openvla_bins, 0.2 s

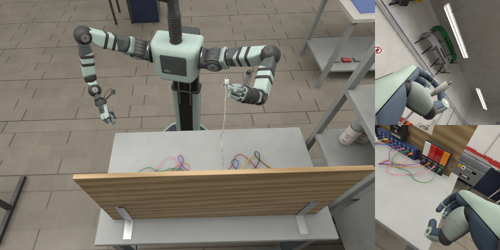R -413 -23 1392, 45 52 73, 2 81 -59, 10, tips 14 24 91, 14 55 92, 5 37 62, -8 34 55. L 126 -137 835, -91 -25 -34, -23 -37 90, 3, tips 15 -28 90, 15 -49 91, 5 -38 52, -8 -37 46. Base. Camera 1247, -3 -59 -81

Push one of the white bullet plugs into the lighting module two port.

128 128 128 128 128 128 33 128 128 128 128 128 128 128 128 128 128 128 128 128 126 129 128 128 128 0 128 128 128 128 128 128 128 128 128 128 128 128 128 128 128
